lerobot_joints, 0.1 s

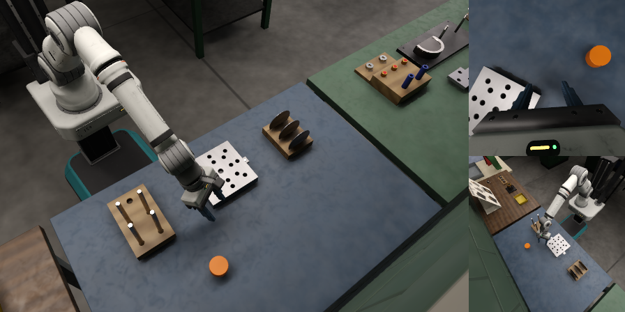R joints -4 39 86 18 33 145, 751 88 74, 39 19 -90, 44 -90 0, 59. Torso joints 455. Base. Camera 1067 -144 960, -39 37 -84, 65 76 2
{"j1.pos": -4.2, "j2.pos": 38.6, "j3.pos": 85.9, "j4.pos": 17.8, "j5.pos": 32.6, "j6.pos": 144.9, "grip.pos": 53, "t1.pos": 455.0, "forward.pos": 0.0, "left.pos": 0.0, "turn_left.pos": 0.0}

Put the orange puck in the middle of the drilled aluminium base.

{"j1.pos": -1.1, "j2.pos": 43.1, "j3.pos": 77.6, "j4.pos": 15.3, "j5.pos": 35.1, "j6.pos": 148.9, "grip.pos": 67, "t1.pos": 455.0, "forward.pos": 0.0, "left.pos": 0.0, "turn_left.pos": 0.0}
